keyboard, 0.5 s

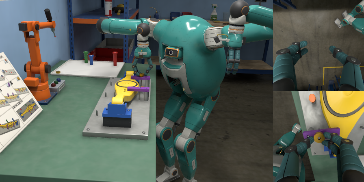R 43 429 1466, 1 100 2, -100 1 10, 21, tips 0 -20 146, 12 21 147, -12 15 146. L 399 296 1118, -1 100 1, 15 -1 99, 59, tips 0 39 145, 12 -38 147, -12 -38 147. Base. Camera 1330, 1 34 94, 100 -3 0

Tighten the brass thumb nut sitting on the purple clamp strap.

R> a26 r31 w19 z19 thumb 0 -10 0 index 0 8 0 middle 0 12 1
